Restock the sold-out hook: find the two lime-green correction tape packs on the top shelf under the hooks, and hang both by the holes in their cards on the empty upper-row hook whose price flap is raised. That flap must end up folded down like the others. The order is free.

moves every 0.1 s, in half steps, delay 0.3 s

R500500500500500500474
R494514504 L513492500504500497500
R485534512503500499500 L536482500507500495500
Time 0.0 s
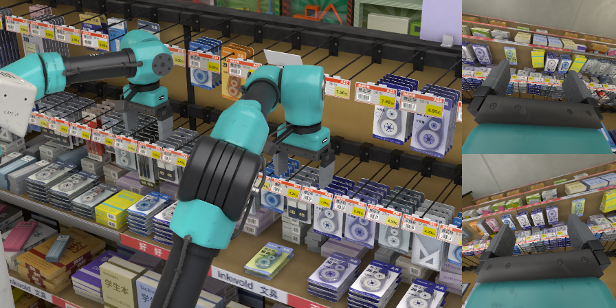C525 R531680597500600499419500559094 L445679659500600500419500558094

R472558519504500497500 L562470503514502489500
R463578528505500496500 L582460506522502484500
R456588533506500496500 L590454504526502480500
R454590537507500495500 L588458505528502476500
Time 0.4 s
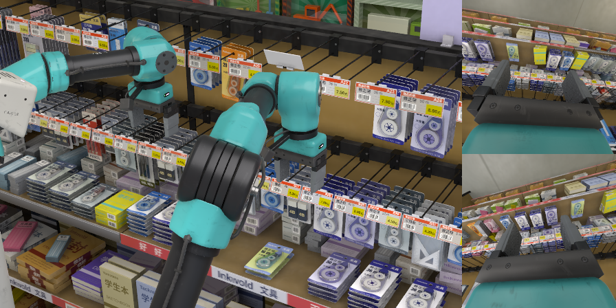C525 R529685599501600501419500559068 L450676659503600504419500558094

R453588539508500493500 L583458505531504475500
R454588541510502494500 L578460506530504477500
R454588546510502494500 L579458505531502475500
R456586551510500494500 L576460505531502475500
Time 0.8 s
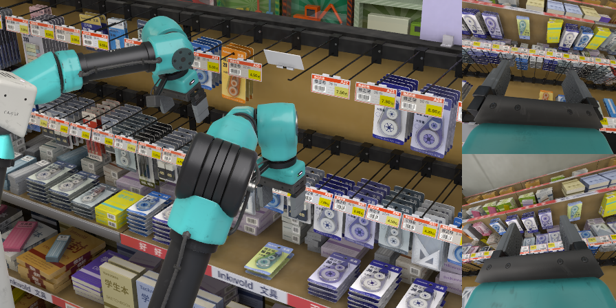C525 R519704606505600505419501559068 L469666660518596523420501560094

R458584555512500495500 L577458504531504475500
R464584558513500493500 L576458505531504475500
R468584562511500492500 L579456505531504475500
R472582567511500492500 L583456505531502475500
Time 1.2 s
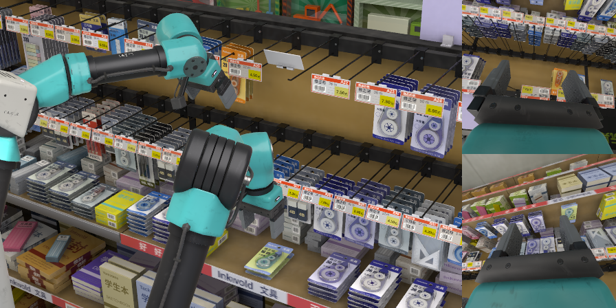C525 R510723617509599511420501559068 L486658661534584543421501562094

R479582572513500493500 L589452503530502477500
R485578573513500493500 L589450503527504478500
R494576578513502493500 L579458505523502482500
R501572581511502492500 L557470502514502489500
